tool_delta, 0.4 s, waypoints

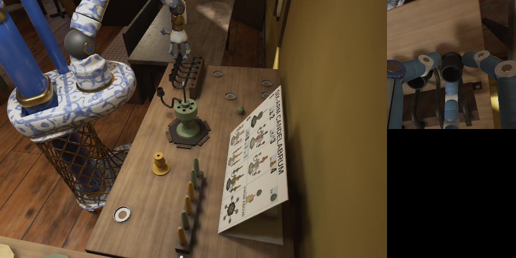R -110 709 1211, -4 100 0, 83 3 56, 31, tips 0 -23 147, 20 12 147, -21 12 147. Base. Camera 1551, -4 72 69, 100 5 0

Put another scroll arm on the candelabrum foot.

R500500500500500500476t500510497i488494495m512493495
